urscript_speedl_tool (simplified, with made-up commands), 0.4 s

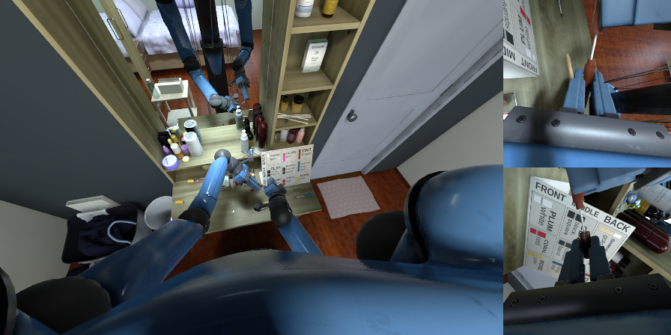R 93 701 362, -4 53 85, -64 -66 39, 13. L 28 753 362, 71 60 -37, -16 -38 -91, 13. Base. Camera 893, 0 85 53, 100 0 0

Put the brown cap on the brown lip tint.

right: speedl(in_tool([0.054, 0.001, 0.013, 0.00, 0.00, 0.00]), a=5)
right: rq_move(255)
left: speedl(in_tool([0.000, 0.000, 0.000, 0.00, 0.00, 0.00]), a=5)
left: rq_move(255)
set_base([0.000, 0.000, 0.000])
